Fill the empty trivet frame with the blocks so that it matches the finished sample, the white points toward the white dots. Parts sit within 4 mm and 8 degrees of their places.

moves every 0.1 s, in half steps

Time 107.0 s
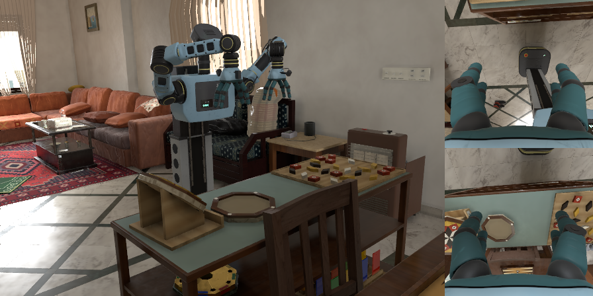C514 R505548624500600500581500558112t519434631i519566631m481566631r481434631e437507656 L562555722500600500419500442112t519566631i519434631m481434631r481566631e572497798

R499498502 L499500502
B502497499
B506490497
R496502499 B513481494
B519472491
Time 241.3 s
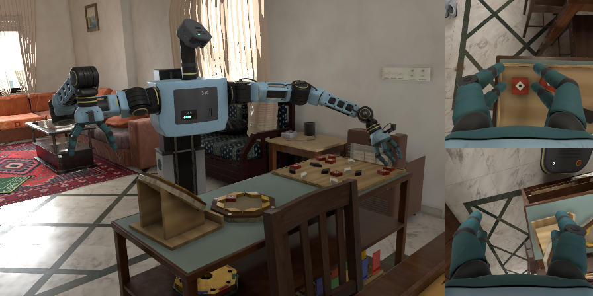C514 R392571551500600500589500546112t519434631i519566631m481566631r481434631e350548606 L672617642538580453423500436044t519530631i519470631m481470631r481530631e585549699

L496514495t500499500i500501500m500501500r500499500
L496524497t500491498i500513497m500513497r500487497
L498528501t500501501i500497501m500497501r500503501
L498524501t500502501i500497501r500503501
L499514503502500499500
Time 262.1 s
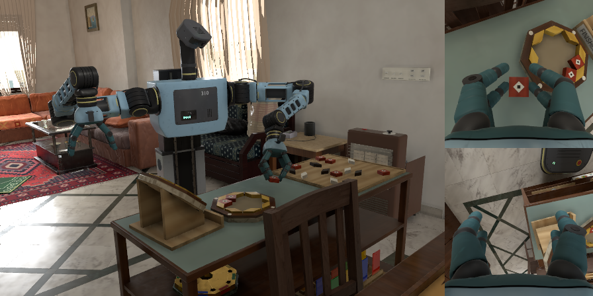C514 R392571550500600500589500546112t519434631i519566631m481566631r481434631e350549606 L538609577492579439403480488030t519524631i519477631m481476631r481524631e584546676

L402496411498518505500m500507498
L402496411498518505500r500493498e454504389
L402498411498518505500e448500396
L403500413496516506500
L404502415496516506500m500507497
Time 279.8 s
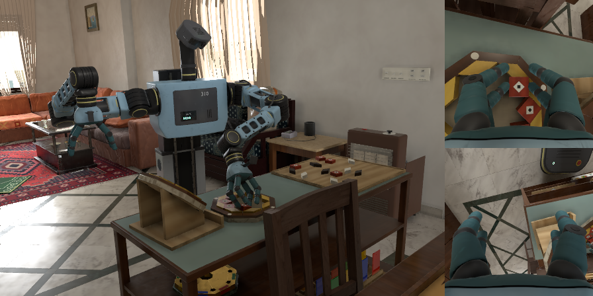C514 R391571550500600500589500546112t519434631i519566631m481566631r481434631e350549605 L512618541522577440426474439030t519523631i519477631m481477631r481524631e549556630

L501504502
hold
Lr500491498
Lm500508497
hold
hold
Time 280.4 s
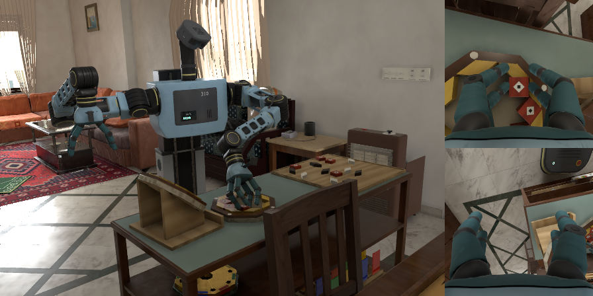C514 R391571550500600500589500546112t519434631i519566631m481566631r481434631e350549605 L512619541522577440426474439030t519523631i519477631m481477631r481524631e549556630

Lt500507500i500493500m500501498r500499499
Lm500500499r500500499
Lm500499499r500501499
L498498501m500498500r500502500
L496498500m500498500r500502500
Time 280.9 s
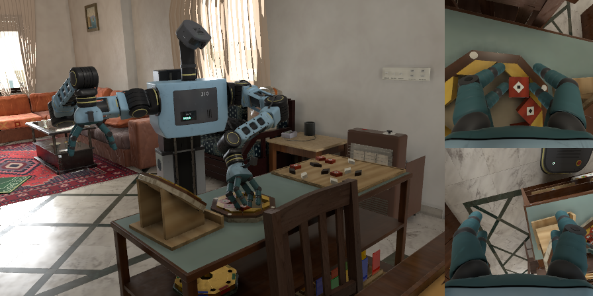C514 R391571550500600500589500546112t519434631i519566631m481566631r481434631e350549605 L512619541522577440426474439043t519530631i519471631m481474630r481526630e549556630

L494496496m500497500r500503500
L493496495m500496501r500504500
L493496495r500503501
L493496499r500502501
hold
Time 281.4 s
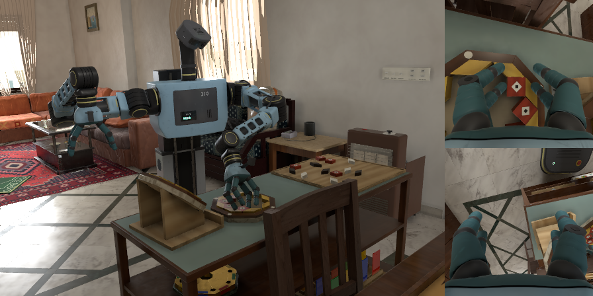C514 R391571550500600500589500546112t519434631i519566631m481566631r481434631e350549605 L510618539522577440426474439043t519530631i519470631m481471631r481529631e547556629

L502496504
L504492505
L504476505
L506460508500502500500
L526456532501506497500
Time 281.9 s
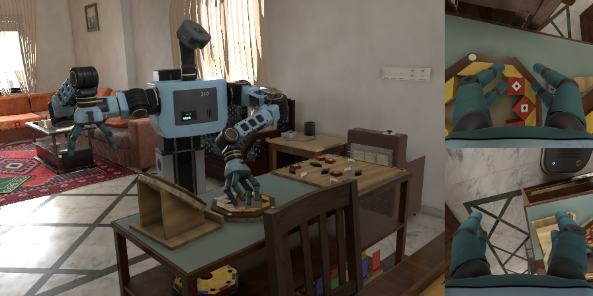C514 R391571550500600500589500546112t519434631i519566631m481566631r481434631e350549605 L511614540522577440425474439043t519530631i519470631m481470631r481530631e548555629

L553460559501512497500
L576472585503518496500e599466568
L591482598505520496500
L595492605505520496500
L596498607505520496500
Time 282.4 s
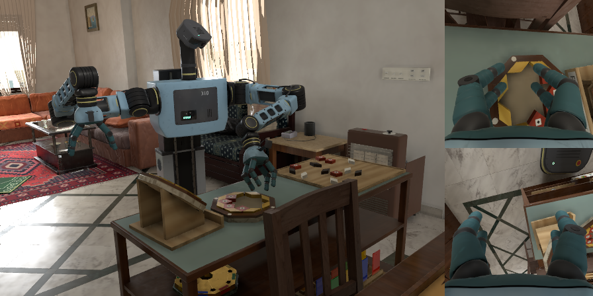C514 R392571550500600500589500546112t519434631i519566631m481566631r481434631e350549606 L528609559516577439417477449043t519530631i519470631m481470631r481530631e568548644

L594498608505518496500
L594498608506516495500
L592500609505514493500e556488631
L592500609504512494500e544490639
L591500612504512494500e531494645
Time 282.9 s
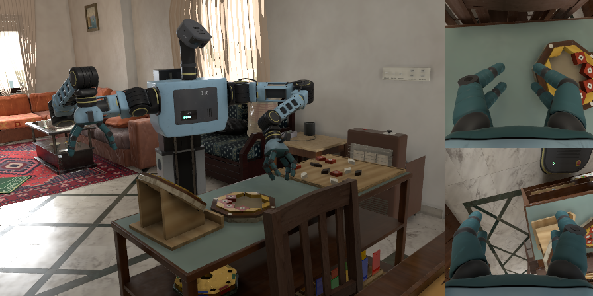C514 R391571550500600500589500546112t519434631i519566631m481566631r481434631e350549606 L548609582512578439410482459043t519530631i519470631m481470631r481530631e584546673

L589502613505510496500e517500651
L587500613505510496500e503502656
L586502614504508494500
L584500615504508494500
L582500616504506494500
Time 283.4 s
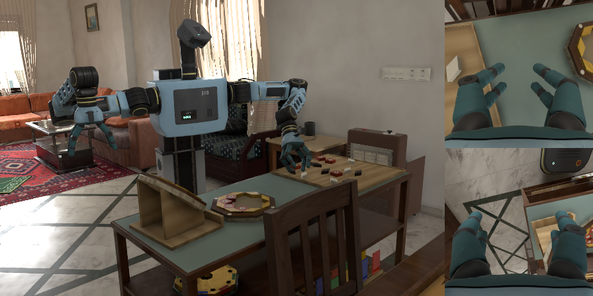C514 R392571550500600500589500546112t519434631i519566631m481566631r481434631e350549606 L567609606511579440407487465043t519530631i519470631m481470631r481530631e583547708

L580500617504506494500
L578500618504504494500
L577500620502504495500e415512623
L577500623502504495500e408512608
L574500622502504495500
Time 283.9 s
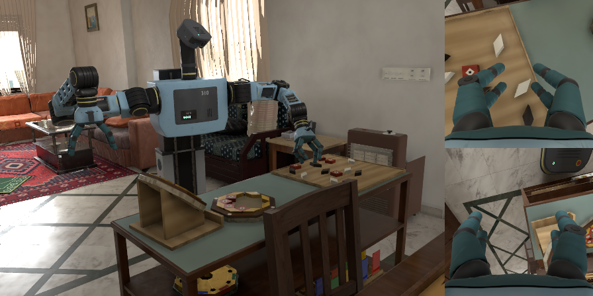C514 R392571551500600500589500546112t519434631i519566631m481566631r481434631e350549605 L584608632512579440405491469044t519530631i519470631m481470631r481530631e567550737

L570502624504504494500
L568502625504504494500e414494566
L566502628504504494500e417502553
L564502629502502495500e420506545
L560504631502502495500e428510534
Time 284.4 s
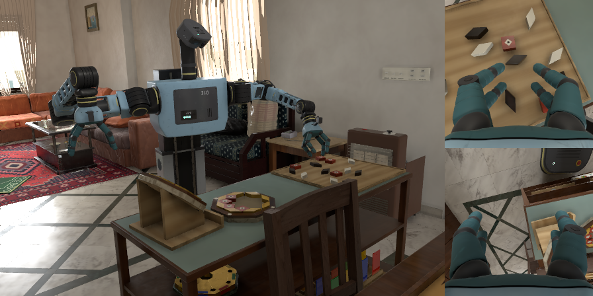C514 R392571551500600500589500546112t519434631i519566631m481566631r481434631e350549605 L599609659514580441404496471044t519530631i519470631m481470631r481530631e548550751

L558506632502502495500e435516527
L554510632502504495500e443518520
L548516628502504495500e455522513
L541524618e464522508
L528532591503502496500
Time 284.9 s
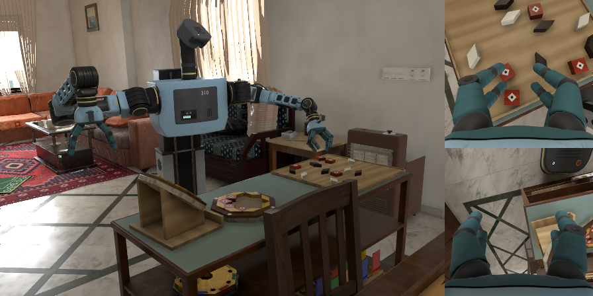C514 R392571551500600500589500546112t519434631i519566631m481566631r481434631e350549605 L609612686515579441403499474044t519530631i519470631m481470631r481530631e536555755

L516538557
L507528528
hold
L502504504
hold
hold
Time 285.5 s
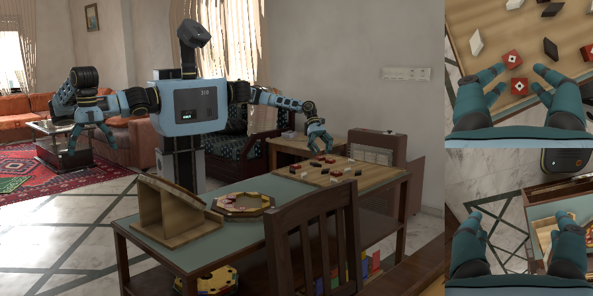C514 R392571551500600500589500546112t519434631i519566631m481566631r481434631e350549606 L611616691516580442403500474044t519530631i519470631m481470631r481530631e535556755

hold
hold
L497500499
hold
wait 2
L500516500e506496499
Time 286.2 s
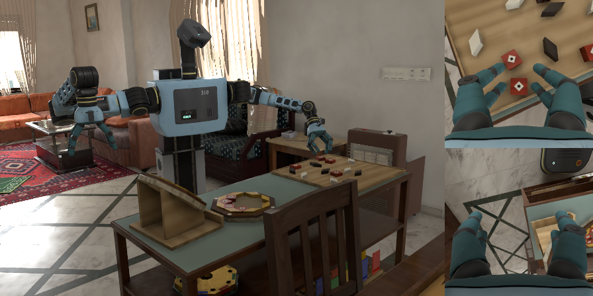C514 R392571551500600500589500546112t519434631i519566631m481566631r481434631e350549606 L611616691516580442403500474044t519530631i519470631m481470631r481530631e535556755

L500530500e511488499
L498534501e513488498
L498528501e508496498
hold
hold
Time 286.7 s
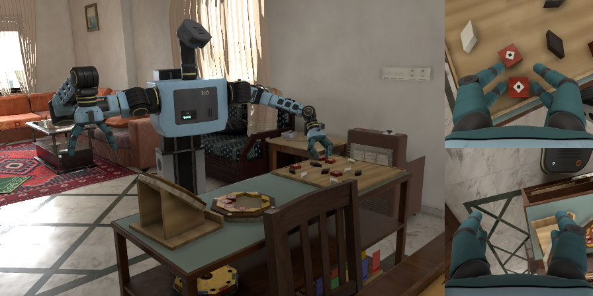C514 R392571551500600500589500546112t519434631i519566631m481566631r481434631e350549605 L610622691515580442403500474044t519530631i519470631m481470631r481530631e537555755

L500502500
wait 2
L501500502500498500500t500495500i500505500m500505500r500495500
hold
Li500505500r500494500
Lt500497500i500506499m500505500r500494499
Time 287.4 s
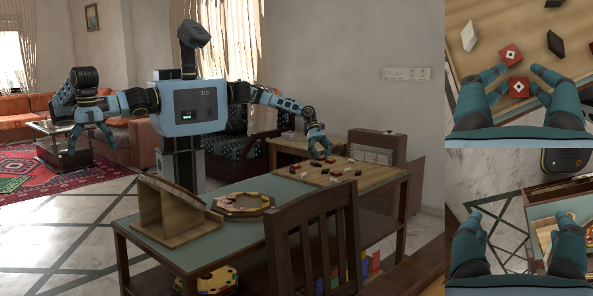C514 R392571551500600500589500546112t519434631i519566631m481566631r481434631e350549605 L611622691516580442404500474035t519525631i519474631m481474631r481526631e537555755

L500500500t500487496i500521493m500520494r500479493
L500498500t500478492i500533485m500533486r500467485
L500492500t500501501i500497501m500501500r500499500
L500482500r500501500
L500470500
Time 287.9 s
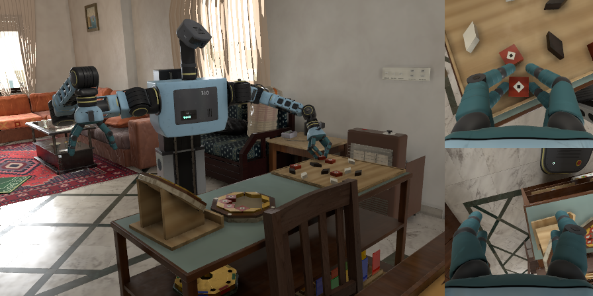C514 R392571551500600500589500546112t519434631i519566631m481566631r481434631e350549605 L611620691516580442404500473021t519520631i519483630m481476631r481525631e536554755

L500462500m500501500r500499500
L500468500t500502500
hold
Lm500502500r500497500
hold
hold
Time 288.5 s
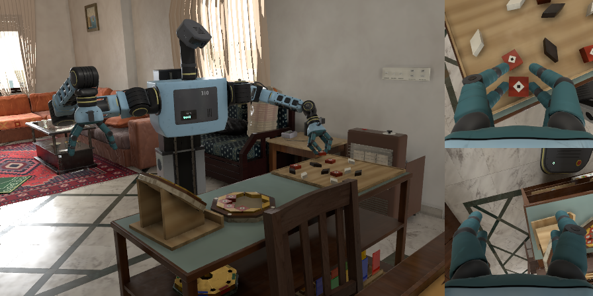C514 R392571551500600500589500546112t519434631i519566631m481566631r481434631e350549605 L611616691516580442404500474030t519523631i519477631m481475632r481524631e536552755

L491490491498504501500m500503499
L483480477499510503500
L463476451499516503500r500497499
L446480428500522504500m500503499e513494496
L432484408498524505500m500504499r500496499
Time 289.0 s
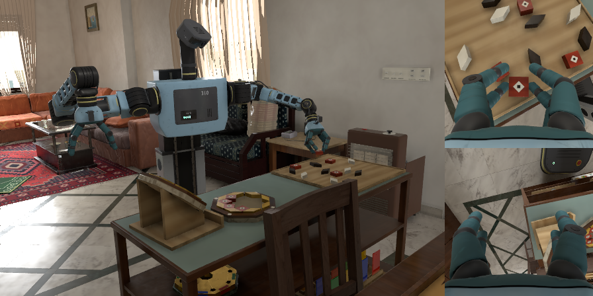C514 R392571551500600500589500546112t519434631i519566631m481566631r481434631e350549605 L605612683510580441402499481030t519523631i519477631m481476631r481524631e537551755

L425486398499526507500
L420490394499528507500
L420494392499528507500e549498481
L418496393499528507500r500496499
L419494390499528507500
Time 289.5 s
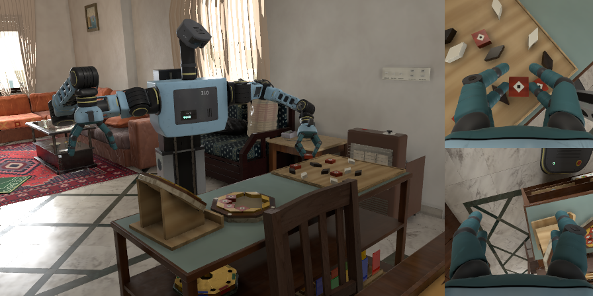C514 R392571551500600500589500546112t519434631i519566631m481566631r481434631e350549605 L586610658493580440400493504030t519523631i519477631m481476631r481524631e545549752

L418494393499528507500m500505499r500495499
L417496391499528507500
L418496393499528507500e586504434
L416496394499528507500
L416496394501528506500
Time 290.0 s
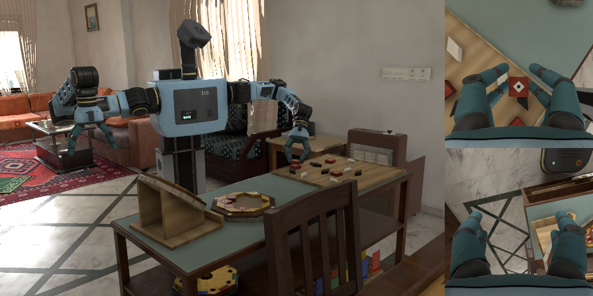C514 R392571551500600500589500546112t519434631i519566631m481566631r481434631e350549605 L568610634476579444404488524030t519523631i519477631m481476631r481524631e564549740

L415496392501528506500r500495499
L415496392501528506500
L415496392501528506500m500506499
L414496395501528506500
L414494395501528506500r500494499
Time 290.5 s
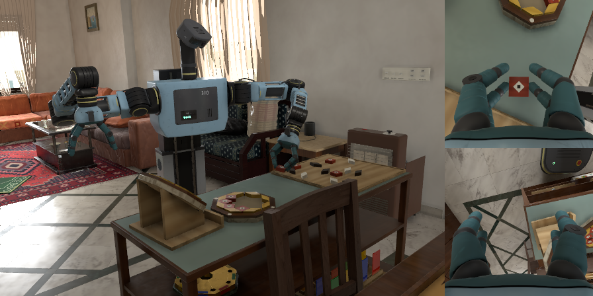C514 R392571550500600500589500546112t519434631i519566631m481566631r481434631e350549605 L549609611461579453412483544030t519523631i519477631m481476631r481524631e581548713

L412494396502528508500e534492349
L412494396501528506500e518490347
L412496396503528505500e503490344
L412496396503528505500m500506499r500494498
L411498396503528505500
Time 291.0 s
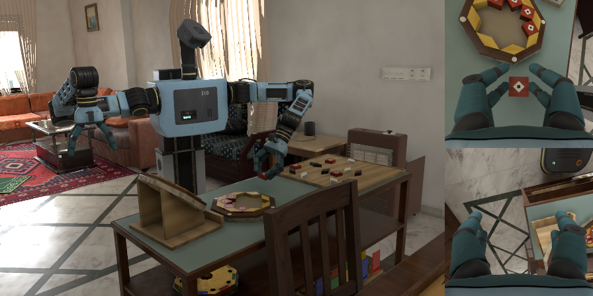C514 R392571550500600500589500546112t519434631i519566631m481566631r481434631e350549606 L529609588448578466425477562030t519523631i519477631m481476631r481524631e585546680

L410500399503528505500
L411506403502528504500m500507499
L418514413502524504500
L439526436499518503500
L462532463m500507498
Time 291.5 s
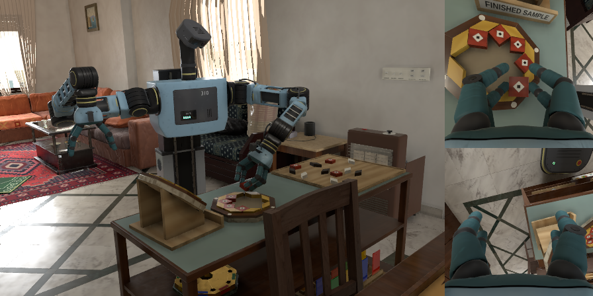C514 R391571550500600500589500546112t519434631i519566631m481566631r481434631e350549606 L512612570441577478438473574030t519523631i519477631m481476632r481524631e574551652

L483526484
L496512495498500501500r500493499
hold
hold
L501500502
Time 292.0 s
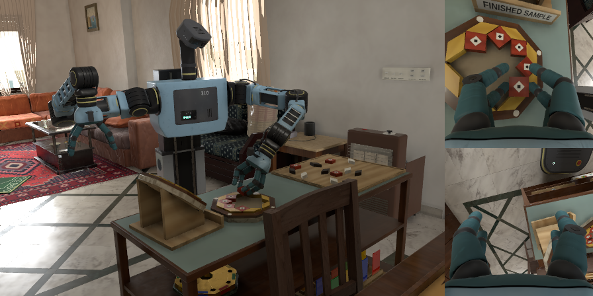C514 R391571550500600500589500546112t519434631i519566631m481566631r481434631e350549606 L510614568440577478439474575030t519523631i519477631m481477631r481524631e572554649

Lm500507498
hold
L503498505r500492498
hold
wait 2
L502502504
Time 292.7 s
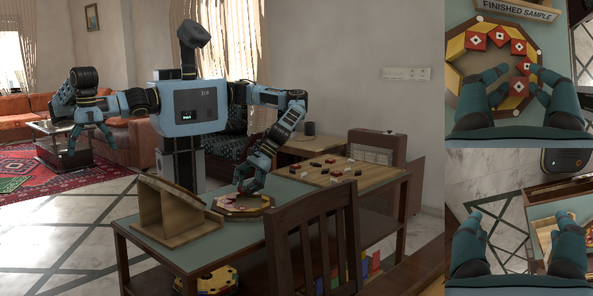C514 R391571550500600500589500546112t519434631i519566631m481566631r481434631e350549606 L511614568440577478439474575030t519523631i519477631m481477631r481524631e572554650

L502506504m500507497
L502512504
L502516504r500492497
L502518504m500507498
L502516504r500492497
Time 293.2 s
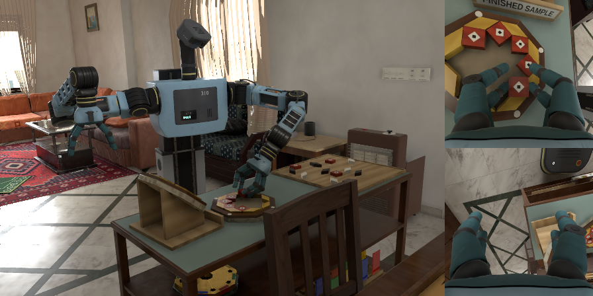C514 R391571550500600500589500546112t519434631i519566631m481566631r481434631e350549606 L511617569440577478439474575030t519523631i519477631m481476630r481524631e572555650

Lr500492498
L501504502
hold
Lm500508499
hold
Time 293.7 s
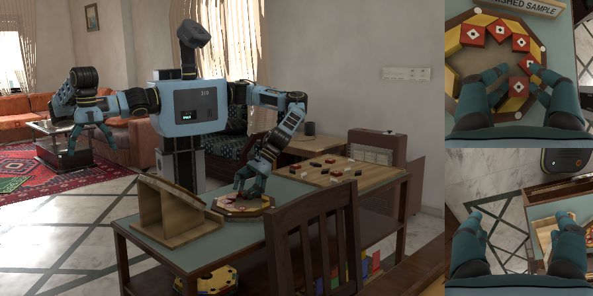C514 R391571550500600500589500546112t519434631i519566631m481566631r481434631e350549606 L511619569440577478439474575030t519523631i519477631m481476631r481524631e572556650

hold
hold
L500500504t500507500i500493500m500500499r500499499
Lm500499499r500500499
L500500504m500498499r500501500
L500500504t500502500m500498500r500502500
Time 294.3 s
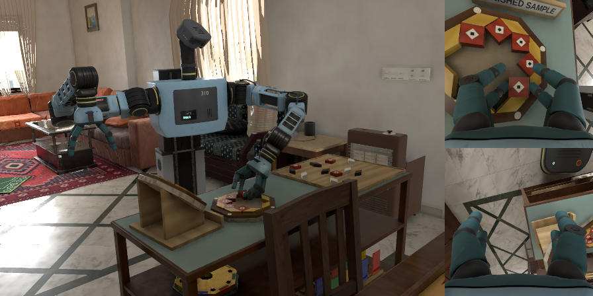C514 R391571550500600500589500546112t519434631i519566631m481566631r481434631e350549606 L511619569440577478439474575041t519529631i519472631m481475631r481525630e572556650

L497498508m500497500r500503500
L495498509m500496500r500504500e502488499
L493496512e502488499
L493496512m500497501r500503501e503492501
Lm500497501e500498500
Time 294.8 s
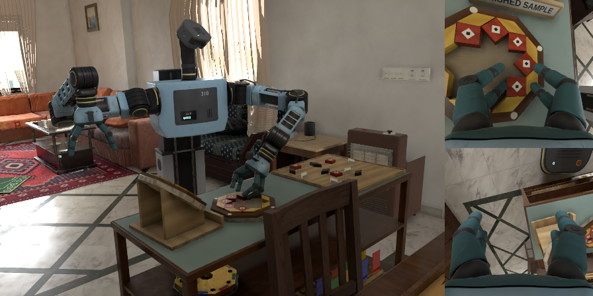C514 R391571550500600500589500546112t519434631i519566631m481566631r481434631e350549605 L510618570440577478439474575044t519530631i519470631m481471630r481529631e572554650

Lm500499501
L501496502
L503492501
L503476501
L506460504499498498500
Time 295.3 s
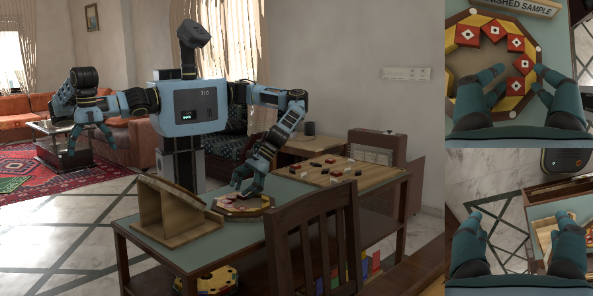C514 R391571550500600500589500546112t519434631i519566631m481566631r481434631e350549606 L510617570440577478439474575044t519530631i519470631m481470631r481530631e573553650

L530450521496488497500
L560450542496476495500
L587456562492466493500
L602466575491460491500
L608474582489456487500
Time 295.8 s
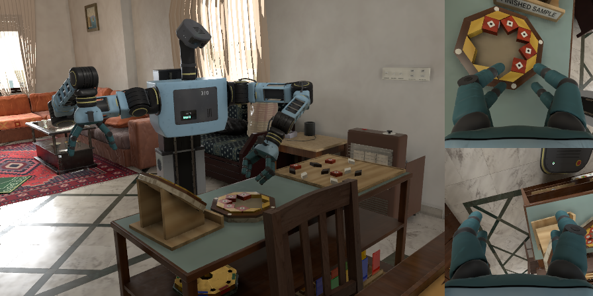C514 R392571550500600500589500546112t519434631i519566631m481566631r481434631e350549606 L523607579449578464425480563044t519530631i519470631m481470631r481530631e582546667

L607478584491456486500
L605480585493456486500
L605482585493458486500
L608486586495458485500
L605490585497460484500
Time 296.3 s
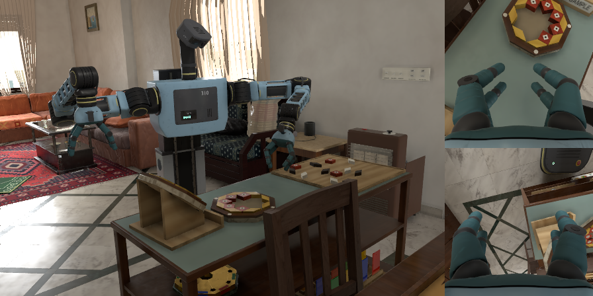C514 R392571550500600500589500546112t519434631i519566631m481566631r481434631e350549606 L547603597473579445407493536044t519530631i519470631m481470631r481530631e585544698

L592494576498464486500
L573496560499472489500
L545498538
L523500520500492496500
hold
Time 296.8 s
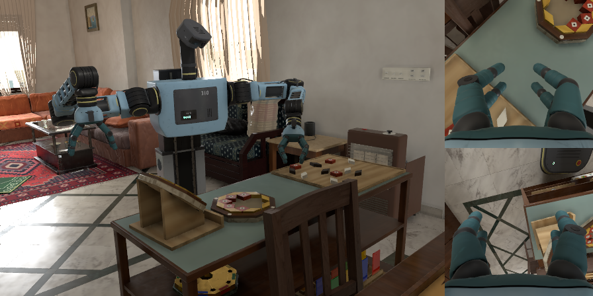C514 R392571551500600500589500546112t519434631i519566631m481566631r481434631e350549605 L562602608489580441402500518044t519530631i519470631m481470631r481530631e581547715

hold
hold
B500499500
B497491500
B492477500
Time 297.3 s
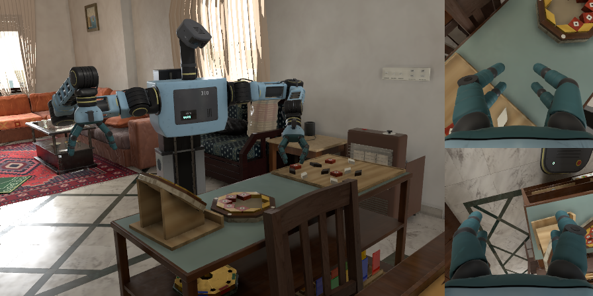C514 R391571550500600500589500546112t519434631i519566631m481566631r481434631e349549605 L562602608490580440402500517044t519530631i519470631m481470631r481530631e579547715

B488463500
B486456500
B486458500
B489468501
L511504504501500502500 B495483501
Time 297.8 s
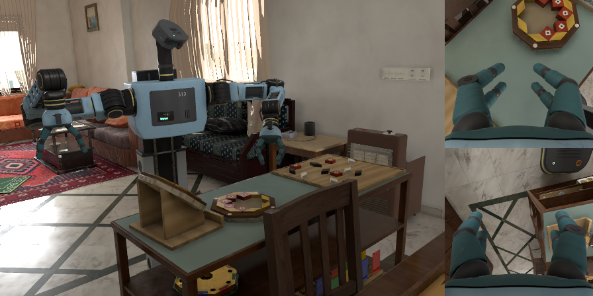C514 R367572546501600500589499546112t519434631i519566631m481566631r481434631e328549602 L537601604491580441402501517044t519530631i519470631m481470631r481530631e558547712

hold
hold
hold
hold
hold
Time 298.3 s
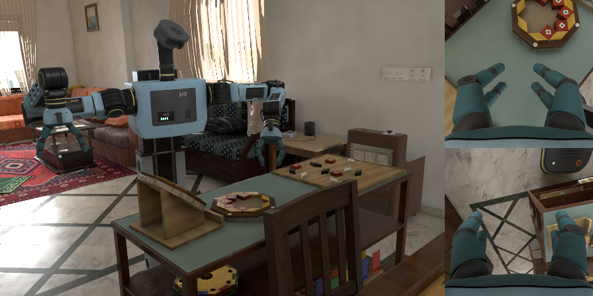C514 R369571547500600500589500546112t519434631i519566631m481566631r481434631e327549601 L539602605489580441402500517044t519530631i519470631m481470631r481530631e557547712

hold
hold
hold
hold
hold
